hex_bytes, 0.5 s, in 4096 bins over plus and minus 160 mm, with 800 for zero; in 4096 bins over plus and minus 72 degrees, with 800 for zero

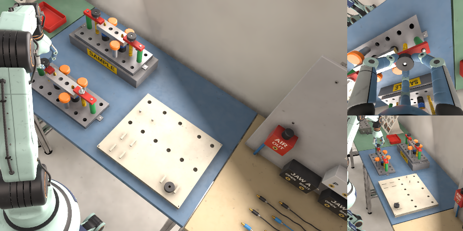R -370 1026 796, 0 100 0, 1 0 100, 32, tips 0 -24 146, 21 12 146, -20 13 146. Base. Camera 1149, 14 86 50, 99 -16 0

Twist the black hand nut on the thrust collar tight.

8078038027F9801E35E218008008008008008007F57E17FE800800800
